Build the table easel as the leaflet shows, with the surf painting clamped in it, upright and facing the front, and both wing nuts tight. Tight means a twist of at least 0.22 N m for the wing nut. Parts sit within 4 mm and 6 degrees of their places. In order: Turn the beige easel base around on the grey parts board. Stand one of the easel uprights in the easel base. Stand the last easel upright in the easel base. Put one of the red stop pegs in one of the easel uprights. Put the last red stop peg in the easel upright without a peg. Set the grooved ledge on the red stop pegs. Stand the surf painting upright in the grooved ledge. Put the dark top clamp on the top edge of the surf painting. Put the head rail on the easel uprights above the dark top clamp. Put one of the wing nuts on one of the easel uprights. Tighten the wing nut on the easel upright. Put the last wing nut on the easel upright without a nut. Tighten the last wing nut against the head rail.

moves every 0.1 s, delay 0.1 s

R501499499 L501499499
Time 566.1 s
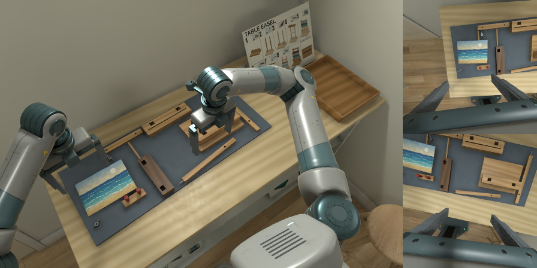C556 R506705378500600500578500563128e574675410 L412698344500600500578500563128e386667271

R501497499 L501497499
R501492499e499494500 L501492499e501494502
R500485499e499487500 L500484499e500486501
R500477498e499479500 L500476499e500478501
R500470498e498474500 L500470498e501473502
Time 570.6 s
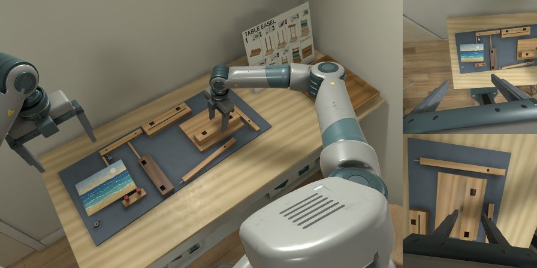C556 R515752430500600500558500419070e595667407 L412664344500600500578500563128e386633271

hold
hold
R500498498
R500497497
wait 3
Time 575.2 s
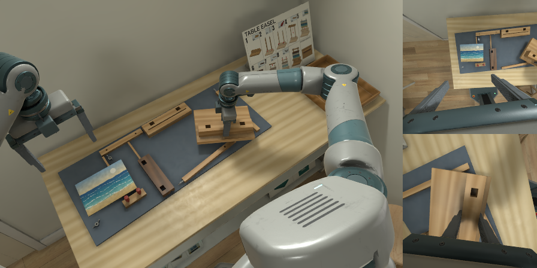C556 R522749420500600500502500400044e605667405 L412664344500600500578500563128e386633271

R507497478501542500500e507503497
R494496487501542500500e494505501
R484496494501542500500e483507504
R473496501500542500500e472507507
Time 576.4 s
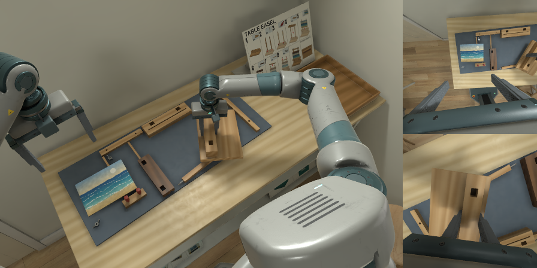C556 R504749418500600500400500499044e588673407 L412664344500600500578500563128e386632271

R478496527501542500500
R479496528501541500500
R480497526501540500500
R482500523501534499500
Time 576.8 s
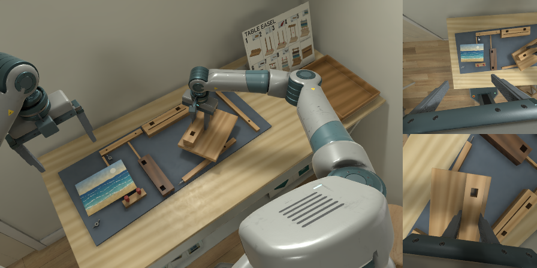C556 R495750428500600501413499550044e578675407 L412664344500600500578500563128e386633271

R486504518500527499500
R491510511500518500500
R496513505500510500500
R499515501
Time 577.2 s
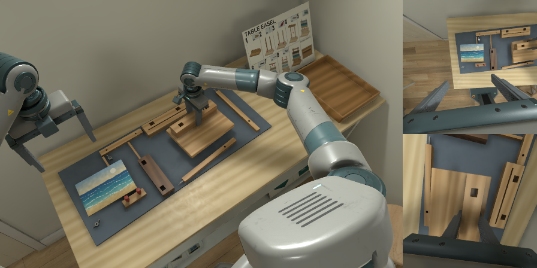C556 R489752436500600501437500578044e570677407 L412664344500600500578500563128e386632271

R500513499
R500509499
R501505499
hold
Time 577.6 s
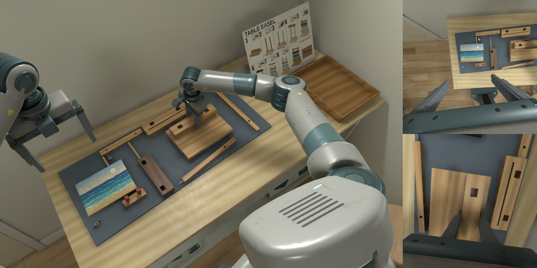C556 R489758436500600501440499580044e569680406 L412664344500600500578500563128e386632271

R501498498499501499500
hold
hold
hold
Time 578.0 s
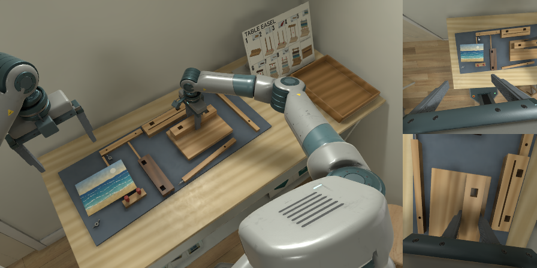C556 R489760436501600501440500580044e568680405 L412664344500600500578500563128e386632271

hold
hold
hold
R501495498
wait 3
R501496499499501500500
hold
hold
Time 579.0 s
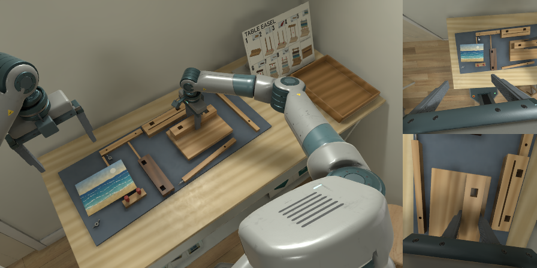C556 R489759436500600501441500580044e568680405 L412664344500600500578500563128e386632271

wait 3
R501497498
R501498498
R501499498
R500500498
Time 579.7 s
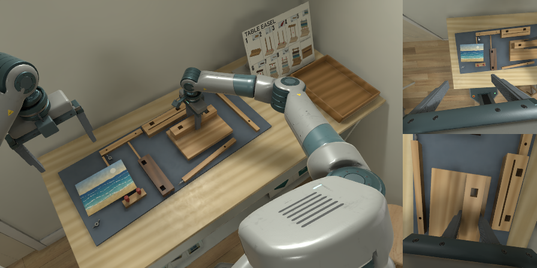C556 R489760436500600500441500581044e569680405 L412664344500600500578500563128e386632271

R500501498
R500501498
R501500499
R501499499
